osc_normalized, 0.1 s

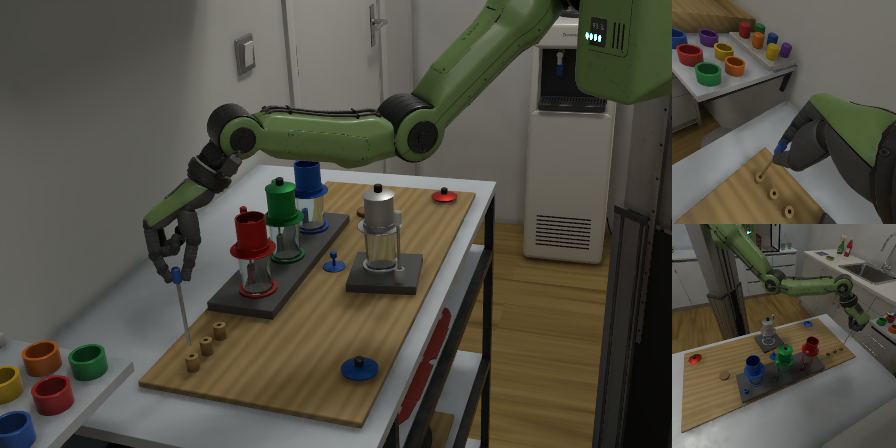R 728 -210 181, 8 19 -98, 91 -41 0, 1, tips 15 36 125, 16 59 126, 6 44 70, -10 40 61. Base. Camera 959 793 709, -40 -81 -42, -88 47 -6

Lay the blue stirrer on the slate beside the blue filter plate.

[0.003, -0.010, 0.132, 0.000, -0.002, -0.007, 1.00, 0.000, 0.000, 0.000, 0.000, 0.000, 0.000, 0.000, 0.000, 0.000, 0.000, 0.000, 0.000, 0.000, 0.000, 0.000]
